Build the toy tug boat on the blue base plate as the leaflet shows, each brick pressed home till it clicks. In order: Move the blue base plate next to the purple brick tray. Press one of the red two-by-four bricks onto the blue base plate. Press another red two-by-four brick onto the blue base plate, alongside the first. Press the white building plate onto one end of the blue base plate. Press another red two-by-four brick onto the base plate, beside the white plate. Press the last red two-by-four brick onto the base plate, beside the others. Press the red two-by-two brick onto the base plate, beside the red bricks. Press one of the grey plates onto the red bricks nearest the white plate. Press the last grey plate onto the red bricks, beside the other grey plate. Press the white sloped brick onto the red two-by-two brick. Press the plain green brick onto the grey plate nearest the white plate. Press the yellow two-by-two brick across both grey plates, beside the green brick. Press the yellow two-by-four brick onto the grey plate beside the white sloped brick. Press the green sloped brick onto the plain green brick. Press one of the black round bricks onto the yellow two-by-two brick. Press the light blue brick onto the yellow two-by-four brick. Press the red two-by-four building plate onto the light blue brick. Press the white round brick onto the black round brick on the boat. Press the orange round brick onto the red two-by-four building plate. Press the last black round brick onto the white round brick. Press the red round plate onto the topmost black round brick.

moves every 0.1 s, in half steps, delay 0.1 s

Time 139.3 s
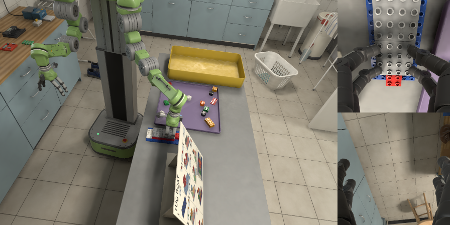C545 R352735512500600500597500477126t518426647i518574647m482574647r482426647e363699582 L526750456491600500507501600039t519527646i518472646m482473645r482533646e494689521

L500522504t500487496i500519494m500516497r500478495
L497512505t500490497i500515496m500513498r500480496
L497502505t500513503i500484504m500498502r500495500
L497500505m500498502r500494500
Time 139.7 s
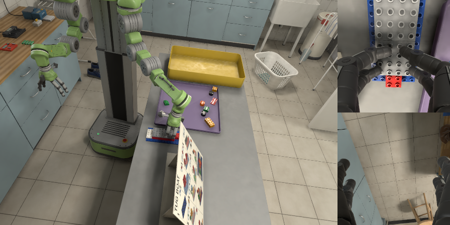C545 R352735511500600500597500477126t518426647i518574647m482574647r482426647e363699582 L527750456486599500507501600010t519515643i518489641m482473645r482533646e495688521

Lt500510503m500498503r500494500
Lr500493500
Lr500493500
Lt500503500i500496500m500495501r500496499
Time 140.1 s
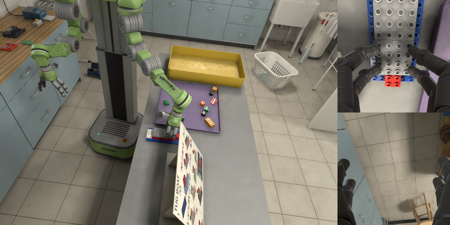C545 R353735511500600500597500477126t518426647i518574647m482574647r482426647e363699583 L527749456485599500507501600041t519529647i518472646m482471647r482531647e495687521

L497504501t500509500i500491501m500489501r500503499
Lt500514500i500486501m500481500r500511499
L497502501t500516500i500483500m500473499r500519499
Lt500516500i500483500m500476498r500520500
